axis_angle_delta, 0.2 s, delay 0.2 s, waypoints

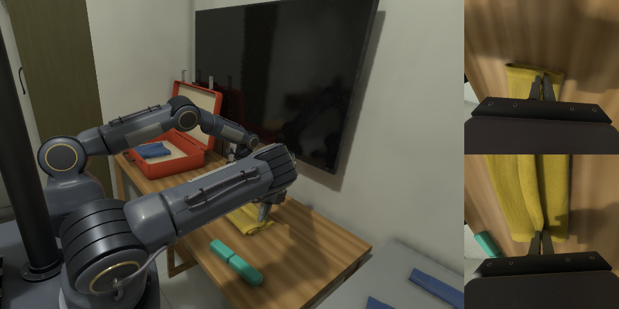R 576 -64 34, -27 0 -96, 96 -11 -27, 4. L 603 141 33, -28 0 -96, 95 -12 -27, 5. Base. Camera 14 -563 581, 58 71 -39, 79 -61 6

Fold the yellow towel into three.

right position: 0.4 -0.1 0.0; rotation: -0.03 0.76 -0.65 0.1; gripper: 1.4
left position: 0.3 0.0 0.1; rotation: -0.14 -0.98 0.12 0.3; gripper: 1.4
base: 0.0 -0.1 0.0
